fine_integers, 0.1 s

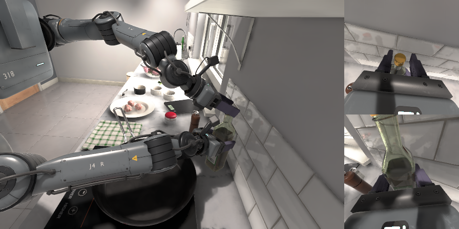R 786 -88 131, 76 59 -28, 61 -79 0, 64. L 779 -94 261, 90 4 -44, 5 -100 0, 47. Base. Camera 589 -554 492, 2 86 -51, 100 3 8
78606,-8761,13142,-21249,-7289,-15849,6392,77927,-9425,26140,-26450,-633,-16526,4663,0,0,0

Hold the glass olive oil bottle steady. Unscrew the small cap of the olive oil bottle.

78613,-8729,13143,-21256,-7311,-15853,5565,78002,-9387,26140,-26882,647,-16794,4663,-6,11,0
